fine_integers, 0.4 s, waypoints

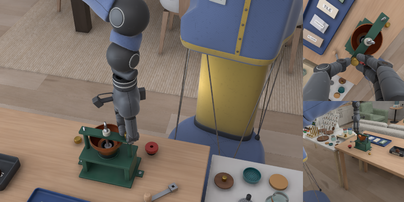R 731 -119 183, 0 1 -100, -77 -63 0, 13, tips 0 -18 176, 15 18 177, -15 17 177. Camera 1332 227 925, -68 -31 -67, -41 91 0
73055,-11885,18268,-28367,13435,102,1273,0,-1777,17600,1517,1766,17739,-1517,1726,17708

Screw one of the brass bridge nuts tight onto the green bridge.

73153,-12131,18205,-21156,23246,49,0,0,-912,17247,1517,974,17471,-1517,1160,17484
